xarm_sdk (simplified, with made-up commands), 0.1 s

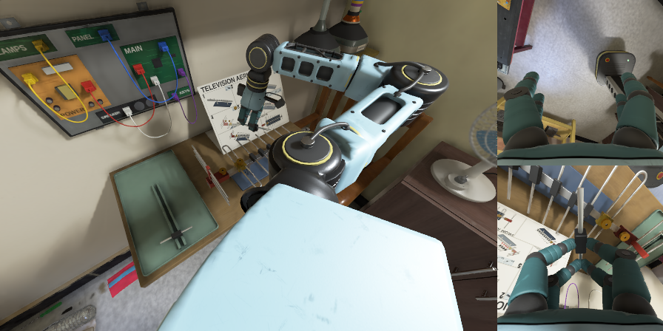R 277 -512 1034, 17 1 -99, -4 100 0, 9, tips 18 -12 129, 19 14 130, -19 6 130, -19 -3 130. L 304 439 1112, 0 0 -100, 0 -100 0, 112, tips 19 66 131, 19 -66 131, -19 -66 131, -19 66 131. Base. Head -66 52. Camera 81 -69 1416, 25 -56 -79, -91 -41 0
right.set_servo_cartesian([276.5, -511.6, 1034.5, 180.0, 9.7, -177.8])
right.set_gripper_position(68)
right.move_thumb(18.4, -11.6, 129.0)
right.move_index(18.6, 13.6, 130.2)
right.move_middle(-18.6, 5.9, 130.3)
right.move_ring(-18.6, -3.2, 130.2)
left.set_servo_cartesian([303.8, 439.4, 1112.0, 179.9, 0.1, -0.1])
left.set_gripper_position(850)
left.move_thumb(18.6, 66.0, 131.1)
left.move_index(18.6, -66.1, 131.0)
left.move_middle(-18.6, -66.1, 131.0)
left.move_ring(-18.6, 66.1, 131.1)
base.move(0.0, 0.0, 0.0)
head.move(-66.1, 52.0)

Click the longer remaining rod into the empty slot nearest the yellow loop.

right.set_servo_cartesian([228.5, -582.8, 1022.2, 180.4, 9.9, -188.2])
right.set_gripper_position(0)
right.move_thumb(18.4, 13.5, 113.9)
right.move_index(18.6, -27.3, 98.2)
right.move_middle(-18.6, -33.1, 95.7)
right.move_ring(-18.6, 35.4, 94.6)
left.set_servo_cartesian([303.9, 439.4, 1111.9, 179.9, 0.0, -0.1])
base.move(0.1, 0.1, 0.0)
